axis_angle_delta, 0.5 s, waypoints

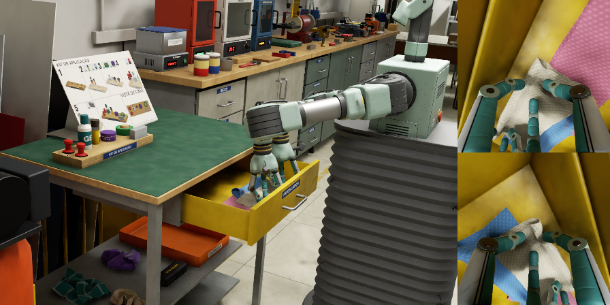R 380 79 700, -18 -1 -98, -49 87 8, 34, tips 0 -25 147, 22 12 147, -22 13 146. L 379 231 700, -17 0 -99, 50 86 -9, 35, tips 0 26 147, 22 -13 146, -22 -13 146. Base. Camera -261 1773 1382, 43 -85 -31, -88 -47 6

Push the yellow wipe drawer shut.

right position: 2.4 -0.1 12.4; rotation: 0.12 -0.99 0.01 4.0; gripper: 3.4; thumb: 0.0 0.0 0.0; index: 0.1 0.0 0.0; middle: -0.1 0.0 0.0
left position: 2.4 0.1 12.4; rotation: 0.10 -1.00 0.00 4.0; gripper: 3.5; thumb: 0.0 0.0 0.0; index: 0.0 0.0 0.0; middle: 0.0 0.0 0.0
base: 0.0 0.0 0.0
